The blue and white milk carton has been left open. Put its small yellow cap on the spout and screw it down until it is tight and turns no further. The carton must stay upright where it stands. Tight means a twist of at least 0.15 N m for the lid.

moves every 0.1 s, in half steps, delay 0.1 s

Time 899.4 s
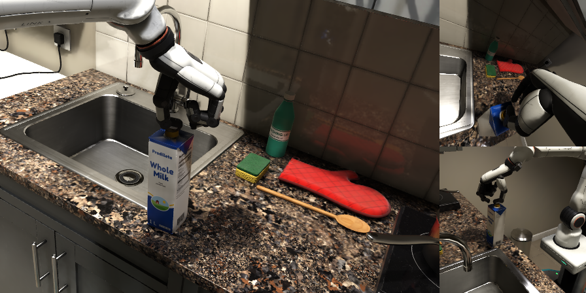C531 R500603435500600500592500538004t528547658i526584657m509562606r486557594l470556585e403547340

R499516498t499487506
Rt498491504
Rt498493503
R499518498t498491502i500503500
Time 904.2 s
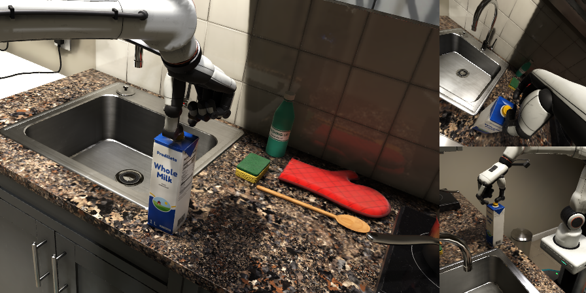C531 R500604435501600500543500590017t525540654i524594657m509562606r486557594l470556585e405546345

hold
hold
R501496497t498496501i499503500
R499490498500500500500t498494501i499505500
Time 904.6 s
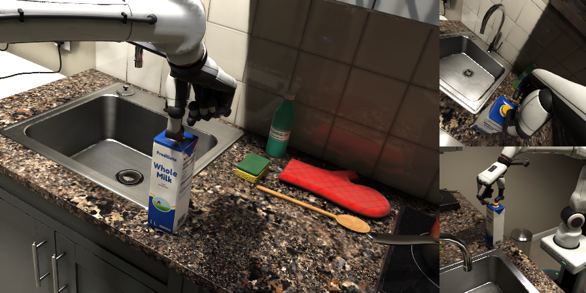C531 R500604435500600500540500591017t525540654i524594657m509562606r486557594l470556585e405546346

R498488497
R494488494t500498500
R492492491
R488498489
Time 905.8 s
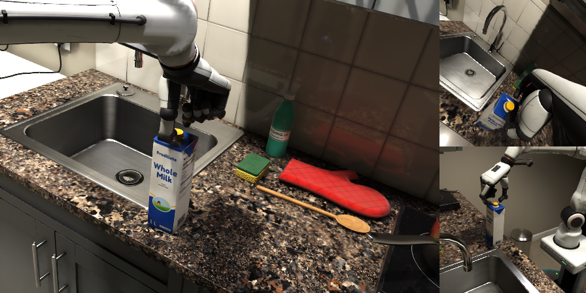C531 R498604432500600500540500592025t523534655i523599657m509562606r486557594l470556585e402547344

hold
hold
Rt501508500i501494500
Rt501513500i501489500
Rt501512499i502488500
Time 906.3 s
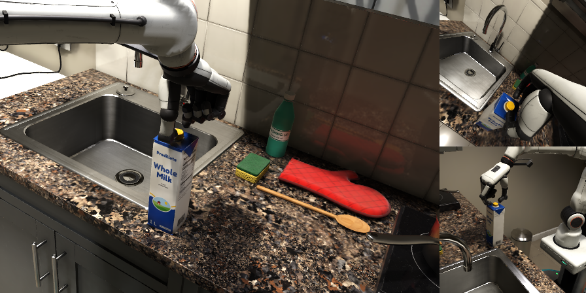C531 R498605433500600500540500592015t524541655i524593657m509562606r486557594l470556585e402547344

Ri501494499
Rt500492500i501495500
Rt500497498i500495498m500500498r500500499l500500499
Rt501506495i502489494m500500495r500500496l500500496
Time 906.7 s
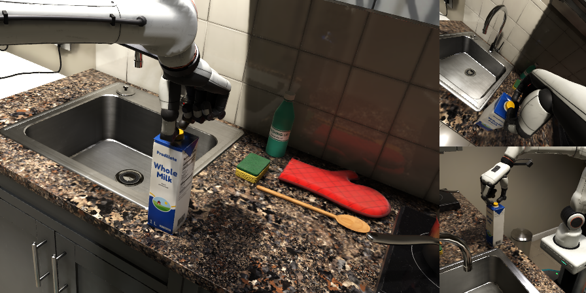C531 R498605433500600500540500592010t524542655i526585657m509562606r486557594l470556585e402547344

Rt502521492i503481490l501500496
Rt502519493m500500495r500500496l501501496
Ri503483492m500500495r500500496l501501496
Rt502516494m500500496r500500496
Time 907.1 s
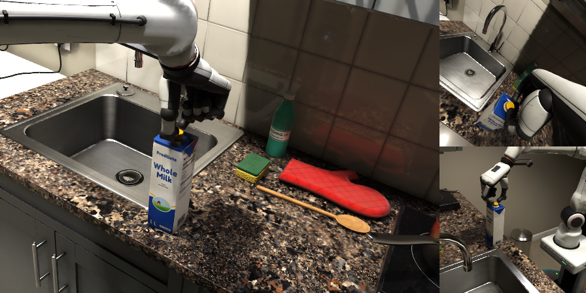C531 R498605433500600500540500591008t524543654i525584656m509562599r486557589l470557580e402547344

R499502498t502515494i503485492m500500496r499501496l500501497
Rt502513495i503486493m500500496r499501496l500501497
R499504498t501512495i502487494m500500496r500501496l500501497
Rt501511495i502488494m500500496r500501497l500501497
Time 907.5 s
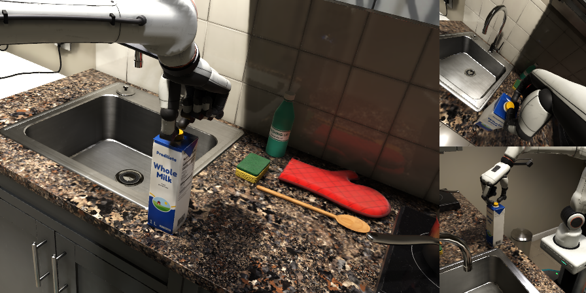C531 R498605433500600500540500591008t524543655i526584657m509562594r486558583l470558575e402547344

Rt501510496i502489495m500501497r500502497
R500506500m500502498l500501498
Rm500502498r499502499
R499506498500502500500r499502499
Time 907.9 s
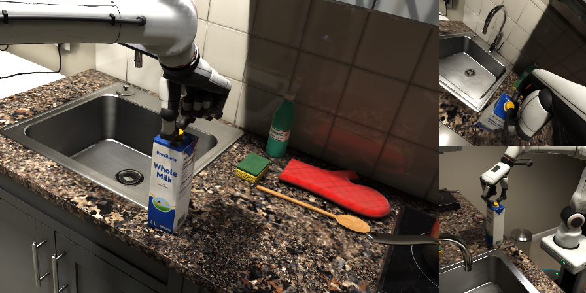C531 R498605433500600500540500591010t524543654i525584657m509564589r486560580l469559572e402547344

R499506498500506500500i502490495
R499510498500508500500
R499520498500508500500
R499528498498510501500
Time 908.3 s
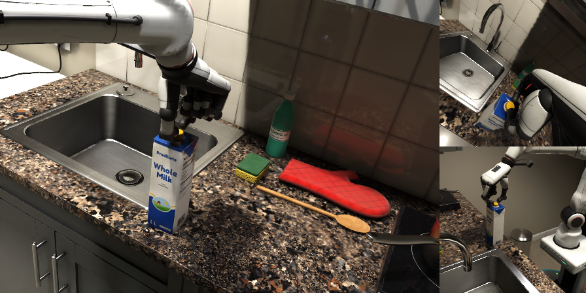C531 R498605433501600501545499589010t523543654i526584656m509564589r486561579l469559572e401547343

R499532498498510501500t502511496i502488495
R499536498498510501500t503514495i503486494
R499538498498510501500t503517495i503484494
R498540497497520502500t504519494i503483493
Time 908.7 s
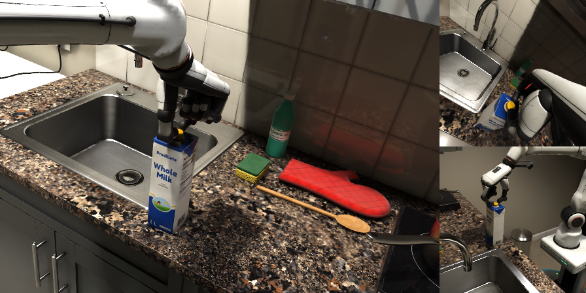C531 R498606433501600501551499586011t523542653i527583654m509564589r486561579l469559572e400547342

R498540497498538504500t503520494i502481493
R497540495497550502500i502481492
R497538495497556502500t506517496i502484494m500500501
R496538498498546501500t506514498i502486496m500499502r500500501l501499501
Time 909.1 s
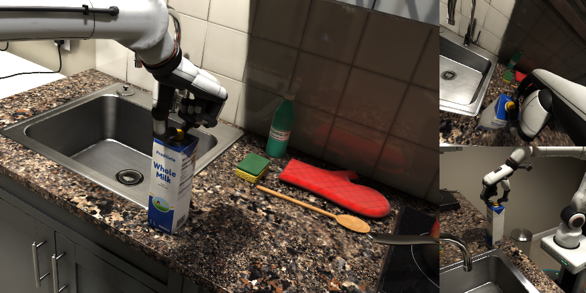C531 R498606432501600501573499568010t519543652i526583654m509564589r486561579l469559572e398548339

Rt507511499i502489497m500499503r500499502l501499502
R500538500497508502500t507508500i501492499m500499503r500499503l501499503
R500538500t507505501i500495500m500499504r500499504l501499503
Rt507504502i499496501m500499505r500499504l501499504
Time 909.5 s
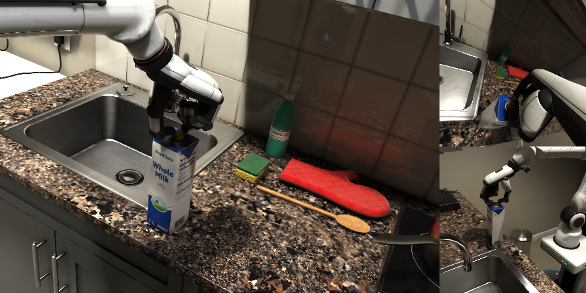C531 R497606432501600502582498557009t517542651i526583654m509563593r486560583l469558575e398548337

R497530499497498502500t504502501i500498500m500500501r500500501l500500501
R497520499497490502500t500501500i501500500m500500497r500501497l500501498
R498508501498482501500t500499500i501501500m500500497r500501497
R498498501500478500500t499498501i500502501m500501498r500500498
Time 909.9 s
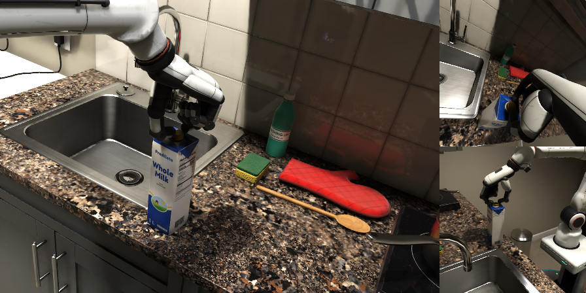C531 R497606432500600500577500563009t518542651i527584654m509562593r486560582l469558575e398548338

R500490500500480500500t499497501i500502501
R502490499t499496500i500503500
R502486499t501492500i498511501m500499505r500499503l501498503
R499476498t499488508i497515503m500499508r500500505l501498505
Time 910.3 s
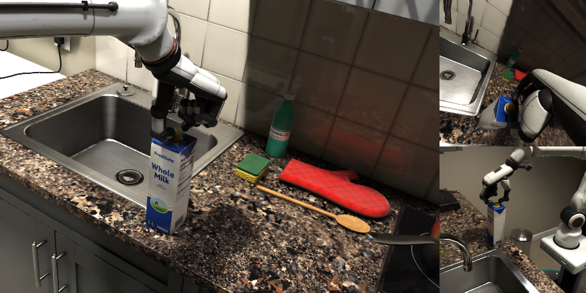C531 R497605432500600500571500570017t518537653i527587654m509563592r486560582l469558574e398548339

R495460496t503488509i497512503m499499510r500499506l500499505
R492448491t503492507i498506502m499500507r499500505l500500504
R484448484t503500501m500500505r500500503l500500504
R472444473t503506496r500500503
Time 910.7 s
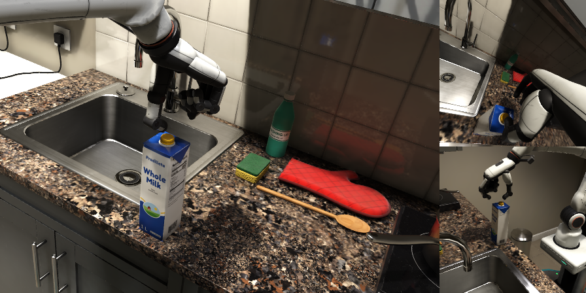C531 R496597431500600500572499570037t520523662i523601658m509562603r486559589l469557581e397548338

R461448464t502507494i500501500l501500502
R456458457r500499502
R459474458r500499502l501499501
R461484461
